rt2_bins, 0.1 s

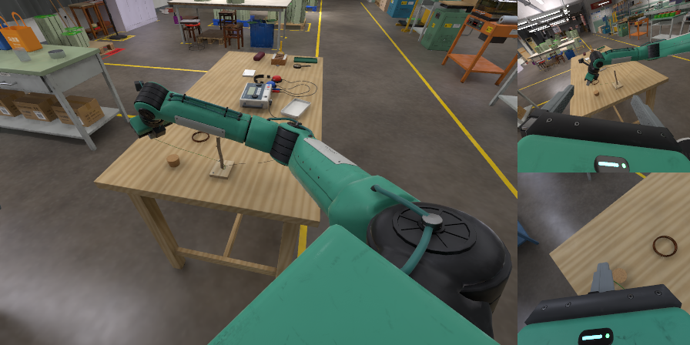R 823 -204 151, 62 3 -79, 7 -100 2, 0. L 534 106 372, 37 -90 -25, -87 -24 -42, 110. Camera 117 -55 579, 54 -48 -69, -66 -75 0

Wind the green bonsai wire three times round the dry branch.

0 111 139 128 128 129 132 255 128 128 128 128 128 128 0
